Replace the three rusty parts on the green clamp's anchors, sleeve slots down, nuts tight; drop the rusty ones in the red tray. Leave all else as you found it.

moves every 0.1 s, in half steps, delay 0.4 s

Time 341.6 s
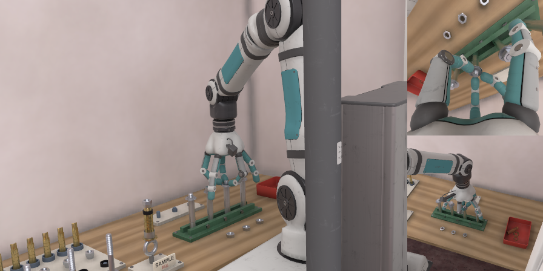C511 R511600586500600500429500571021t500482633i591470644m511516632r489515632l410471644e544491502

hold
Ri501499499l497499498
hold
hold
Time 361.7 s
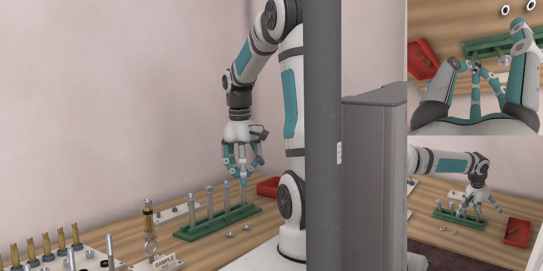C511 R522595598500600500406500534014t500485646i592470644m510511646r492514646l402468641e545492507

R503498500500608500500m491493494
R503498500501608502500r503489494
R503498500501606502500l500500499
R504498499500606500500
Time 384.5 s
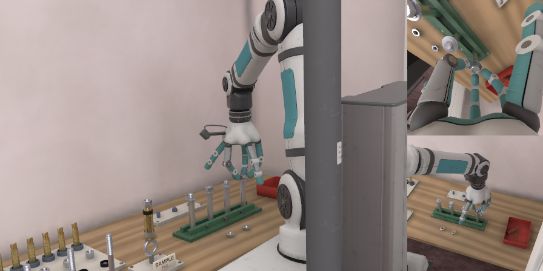C511 R522596598500600500571500570025t500479646i608465633m512517647r488517647l396466636e544492508

R502498499500394500500
R500498500500392500500
R500500500500392500500i502500498
R502498499500394500500
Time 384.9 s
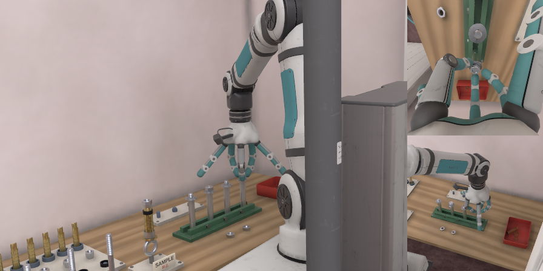C511 R522596598500600500499500600026t500479646i613463629m513517647r488517647l388464630e544492508

R502498499500394500500
R502498499500394500500
R502500499500394500500i503499497
R502500499502392499500
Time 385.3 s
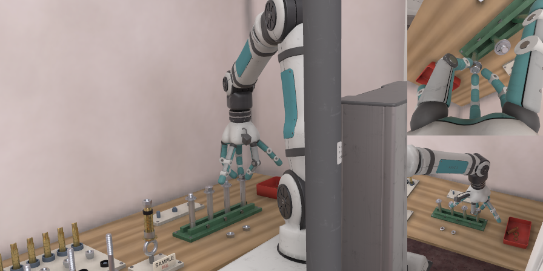C511 R522596598500600500428500569026t500479646i611464631m513517647r488517647l388464629e544492508

R502500499502392499500
R500498500500394500500
R500498500500394500500i502499498
R502498499500394500500
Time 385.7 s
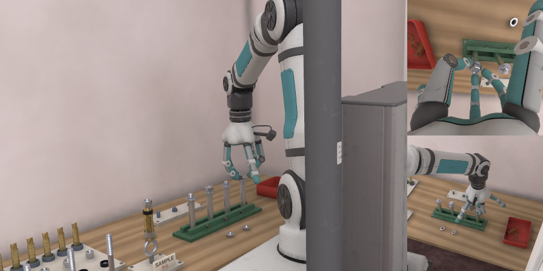C511 R522596598500600500400500496026t500479646i611464631m513517647r488517647l388464629e544492508

R502498499500394500500t500501501i501500499m499498500r502498500
R502498499500392500500t500504501m497496500r503496500
R502500499500400500500r503496500
R502500499500438500500t500506500m497496500r503495500
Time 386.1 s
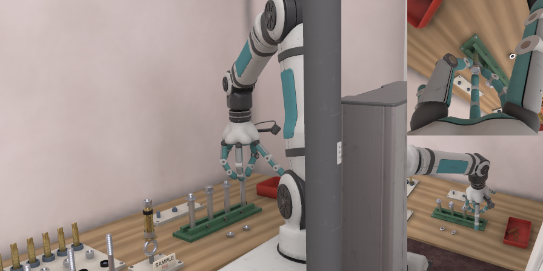C511 R522596598500600500433500426026t500479646i612464630m513517647r488517647l388464629e544492508

R502498499500478500500t500502499m499499499r501499499
Rt500505497i498500502m498497498r503496497l501500501
Rt500509494i494501505m496494495r506493494l505501504
R500500500500508500500t500515491m493490493r509489492l506502505
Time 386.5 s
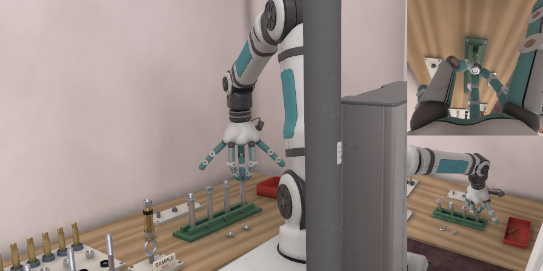C511 R522596598500600500501500400019t500482647i613464629m510514647r490514647l388464629e544492508

R500498500500544500500t500523485i494502505m489484488r513483487l506502505
R502498499500584500500t500528479i494502505m485479483r516478482l506502505
R502498499501602502500t500529478i494502505m483479482r515476480l506502505
R500496500501606502500t500528478i494502505r514474479l506502504
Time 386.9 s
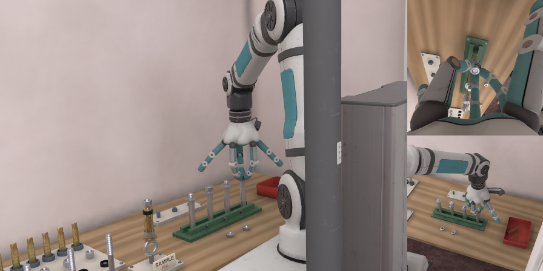C511 R522596598500600500504500400016t500484646i610464632m509513646r490513646l390464631e544492508

R500496500500606500500i494502504m481482483r512473479l506502504
R498496501500606500500i497501502m481483483l507502504
R498496501500606500500r512472479l507502504
R500496503500606500500i497501502l507502504
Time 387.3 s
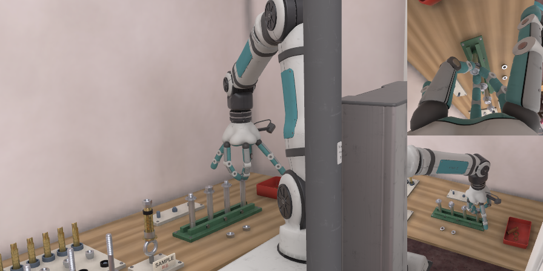C511 R522597598500600500446500416012t500487645i603466637m510509645r494515646l397467637e544492508

R500496503502606499500l506502503
R500496503502606499500m481483482r511472479l505502503
R501496504500606500500
R502496503500608500500
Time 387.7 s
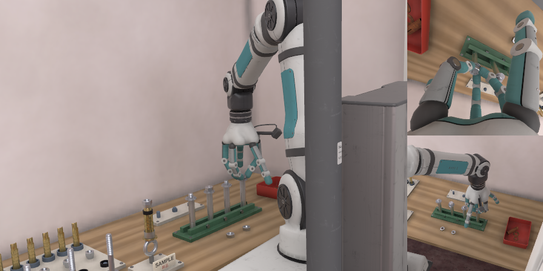C511 R522597597500600500402500479012t500487645i599468640m510509645r494514646l405469642e544492508

R502496503500608500500t501527479m480484483r511472479
R502496503503606500500
R504496502502606499500
R504496502500606500500
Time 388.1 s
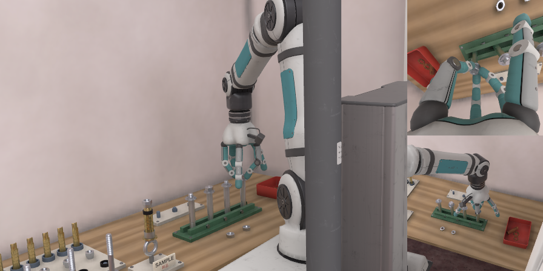C511 R522597597500600500411500546012t500487645i596469642m510509645r494514646l410471645e544492508

R504496502500606500500t501527479r511471478
R506496501500606500500
R506496501500606500500
R507496500501606502500
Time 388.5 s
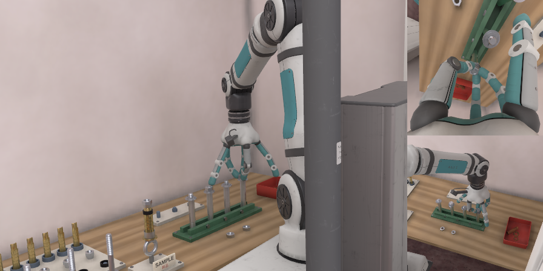C511 R522597598501600500481500598012t500486645i596469642m509510645r493514646l411471645e544492508

R506496498500606500500t501527479m480485483r510471478
R506496498500608500500t501528479
R505496496500604500500t501528479r510470478
R504496495500580500500t501528479
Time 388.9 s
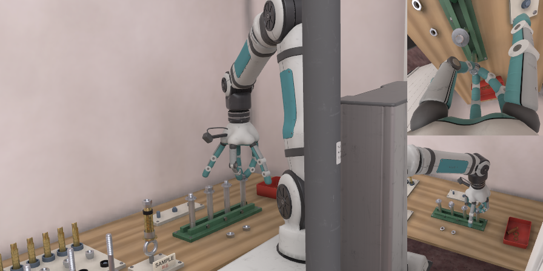C511 R522597598500600500557500582012t500486645i596469642m509510644r493514646l411471645e544492508

R504496495500554500500t501528479
R502496496500540500500t501528479m482485484
R502496496500538500500t501528478
R501496494500538500500
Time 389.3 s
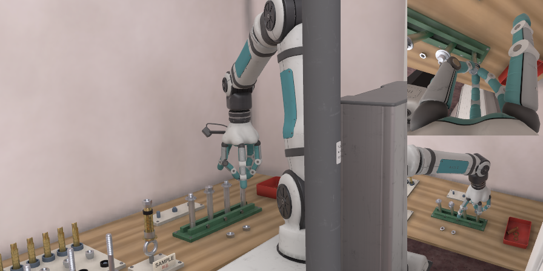C511 R522597598500600500598500520011t500486645i596469642m508510644r492513646l411471645e544492508

R501496494500536500500
R501496494500536500500
R501496494500538500500
R499496496500538500500
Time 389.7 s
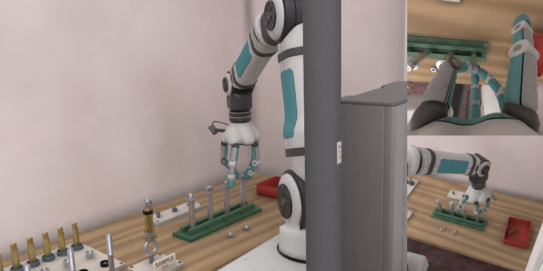C511 R522597599500600500599500489011t500486645i596469642m507510644r491512646l411471645e544492508

R499496496500536500500t501528478m483486485r512470477
R499496496501536502500
R499496496501538502500
R499496496500538500500
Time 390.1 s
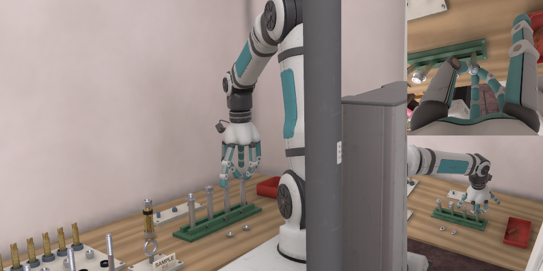C511 R523597598501600500593500462011t500486645i596469642m507510644r492513646l411471645e544492508

R499496496500538500500t501528478m482487485r511469476
R498496497500538500500t501528478
R498496497500538500500t501528478r509467475
R498496497501538502500t502528479m481489486
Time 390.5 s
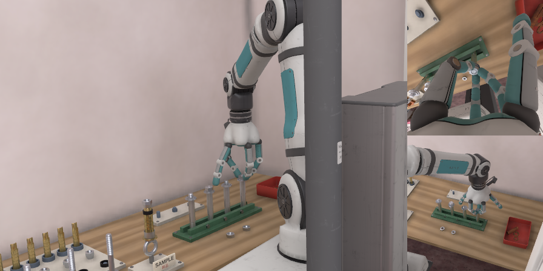C511 R523597598500600500581500441011t500486645i596469643m508509644r493513646l411471645e544492508

R498496497501536502500t502528479
R498496497500524500500t502528478r507465474
R498496497500510500500t502528478m480490486
Rt502528478r506465474
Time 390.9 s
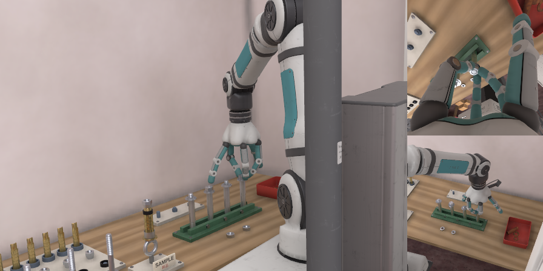C511 R523597598501600500562499421012t500486645i596469643m509508644r495515646l411471645e544492508

Rt502528478
R500498497500500500500t502528478r506464474
Rt503528478m480491487
Rt503528478r506464474
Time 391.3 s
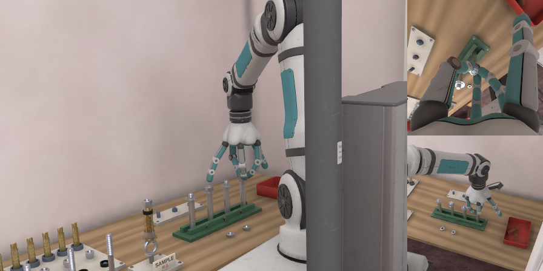C511 R523597598501600500547500412012t500486645i596469643m509508644r495515645l411471645e544492508

Rt503528478
R502498499500500500500t503528478m480492487r505463473
Rt503528478
Rt503528478
Rt503528478m481492488r505463474
Rt503528478
R499498498501494502500t502515491m492494495r506480488
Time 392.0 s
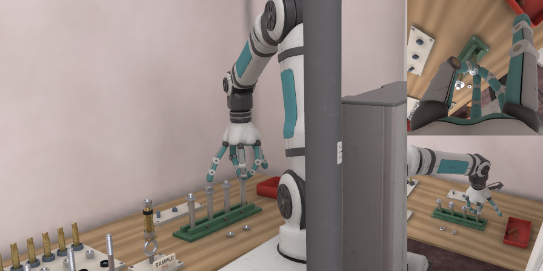C511 R523597598501600500548500412011t500486645i596469643m509509644r495515645l411471645e544492508

R498496497501480502500t500501500m500499500r501500500
R496496495500470500500t500499500m500501500r500501500
R498496497500470500500r499500500
R499498498500478500500t500500499m499501499r499500499
R499498498500488500500t500500499m499501499r499500499
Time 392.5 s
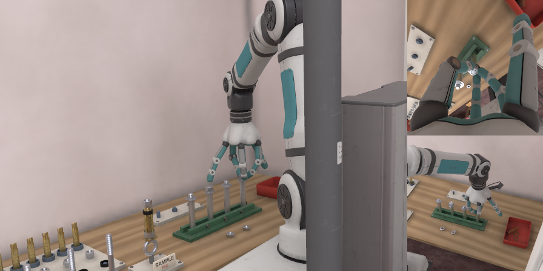C511 R523597598500600500550500414011t500486645i596469643m509509644r494514646l411471645e544492508

Rt500496499i501500499m501504499r496504499l498499499
Rt500493500i509497494m503507500r493504500l488496493
R502498499t500493501i510497493m503509501r493503501l485495491
Ri510497493m502506501r496501501l485495491
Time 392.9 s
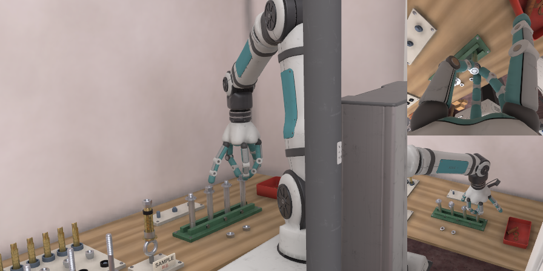C511 R522597598500600500567500425016t500484646i596469643m511511645r494516646l411471645e544492508

Ri505498496m501503501l488496491
R502492499i504499497l491497492
R502482499t500500501i504499496m500500501l494498494
R501474492500488500500i504499496l496499496
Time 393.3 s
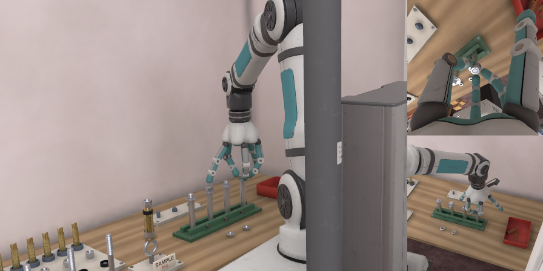C511 R522596598500600500568500427028t500478645i603467638m513517645r488519646l402468640e544492508

R500476480500464500500
R499482468500436500500i503499497
R498490464500412500500i503499497r499500501
R500494466500398500500
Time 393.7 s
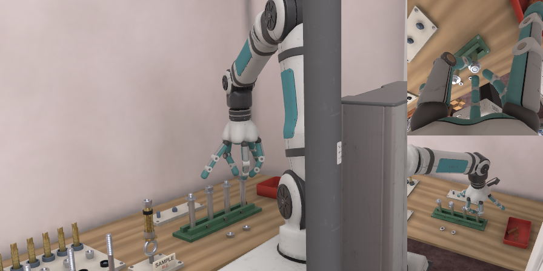C511 R522595598500600500568500427032t500476646i607465634m514520646r487520646l390464631e545492507

R500496466500392500500
R500498466498390501500
R498500467498390501500
R499500468500392500500
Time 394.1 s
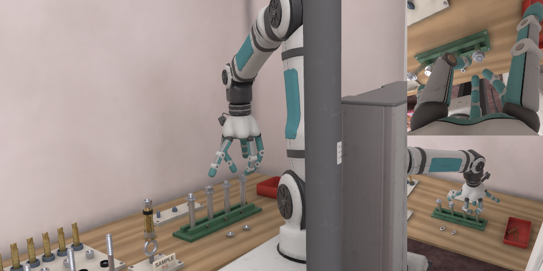C511 R522591592500600500593500463032t500476647i606466635m514520647r486520646l388464629e546491501

R500498466500392500500
R500498466500392500500
R500500466499392498500
R499500468499390498500
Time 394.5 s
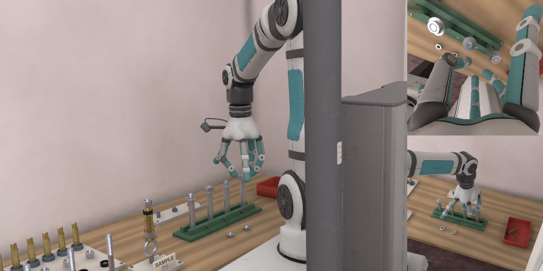C511 R521591585500600500591500542032t500476647i605466636m514520647r486520647l388464629e548490494

R498498467500390500500
R500498466500392500500
R500500466500392500500
R499512468497410500500
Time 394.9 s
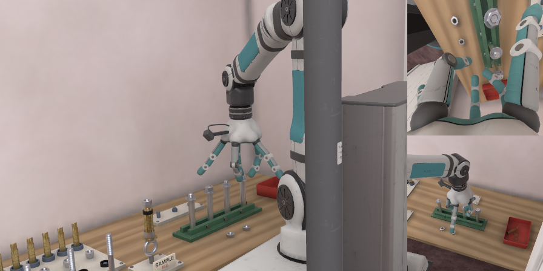C511 R521591578500600501542500591032t500476647i605466636m514520647r486520647l388464629e550490488

R498534474497442500500
R500560483500470500500
R501582492500488500500
R502584499
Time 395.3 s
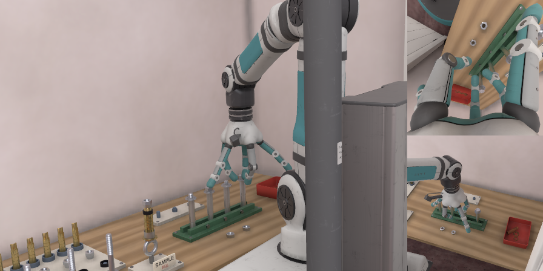C511 R521591570500600501453499588032t500476647i605466636m514520647r486520647l388464629e552490481

R501570502
R501548502
R502528499
R502514499
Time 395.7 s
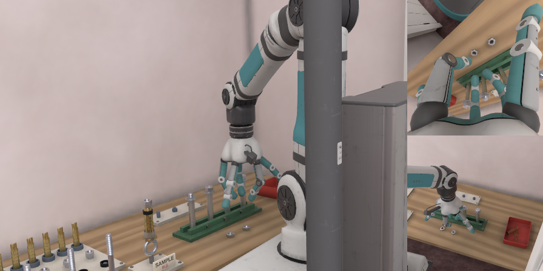C511 R521600566500600500430500571032t500476647i605466636m514520647r486520647l388464629e551490483

R500506500
R500502500
hold
hold
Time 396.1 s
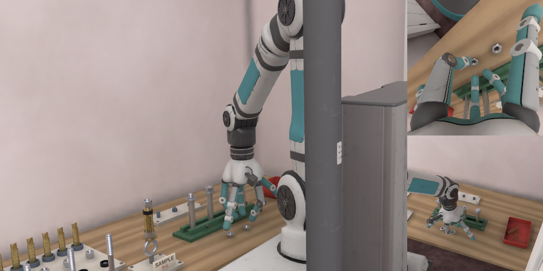C511 R521614566500600500429500571032t500476647i605466636m514520647r486520647l388464629e549490491

hold
R504508499
R508516497
R506520498
R503520500
R501516502
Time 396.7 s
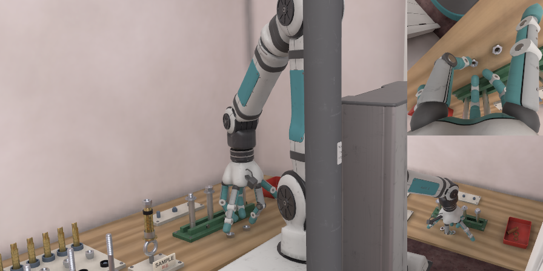C511 R520615566500600500429500571032t500476647i605466636m514520647r486520647l388464629e548490491

R500510500
R502506499
hold
hold
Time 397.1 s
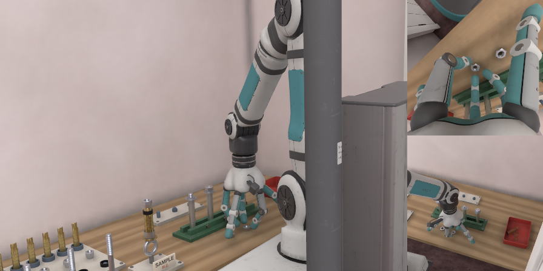C511 R521620566500600500430500571032t500476647i605466636m514520647r486520647l388464629e547490494

Rt500502500i507498493m499498500r501498500
Rt500506500m497495500r503495500
Rt500509500m495493500r505492500
Rt500506500m495493500r505493500
Rt500506500
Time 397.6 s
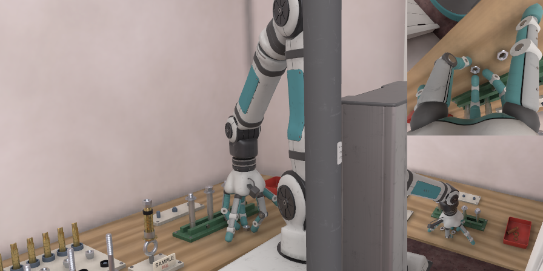C511 R521621566500600500429500571032t500476647i605466636m514520647r486520647l388464629e547490495

Rt500502499m499499499r501498499
Rt500507496i503499497m497496497r504495497l501500501
Rt500512493i500500499m494492494r506491494l503501503
R500502500t500514492i497501502m493490493r508490493l506501505
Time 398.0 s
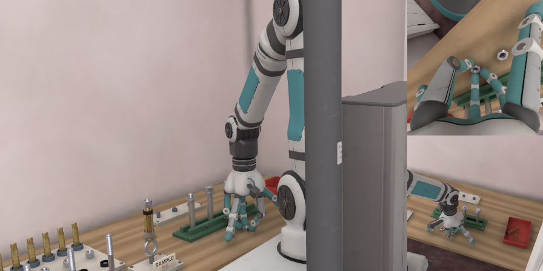C511 R521621566500600500429500571018t500483647i608465634m510514647r489514647l388464629e547490495

Ri496501503l506502505
Rt500511493i497501503m494492495r507491494l506502505
Rt500513493i498500501m494492495r507490494l506502505
Rl506502504
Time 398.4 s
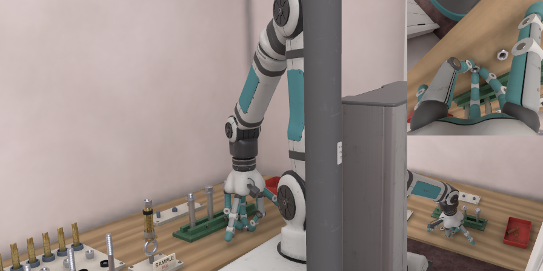C511 R521621566500600500429500571016t500485647i607465634m510513647r490514647l389464630e547490495

R502498499i498500501l506502504
R502488499i496502503l506502504
R500470500t500511494i495502503m495493496r506491494l507502504
R501442502t500509495m496495497r505492495l507502504
